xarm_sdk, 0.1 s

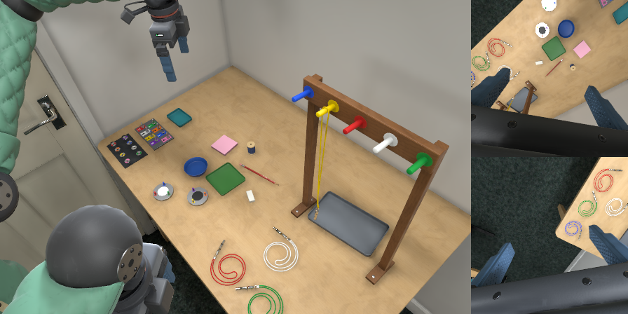R 642 9 507, 0 0 -100, 0 100 0, 110. L 515 598 527, 0 0 -100, 0 100 0, 110. Camera 838 -121 1024, -19 63 -75, 98 17 -11
right.set_servo_cartesian([641.8, 9.3, 507.3, -179.9, -0.1, 179.9])
right.set_gripper_position(850)
left.set_servo_cartesian([515.1, 597.8, 526.8, -180.0, 0.0, 180.0])
left.set_gripper_position(850)

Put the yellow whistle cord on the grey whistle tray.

right.set_servo_cartesian([641.5, 9.4, 507.1, -179.9, -0.1, 180.0])
left.set_servo_cartesian([518.1, 595.1, 525.9, -180.7, 0.8, 180.5])
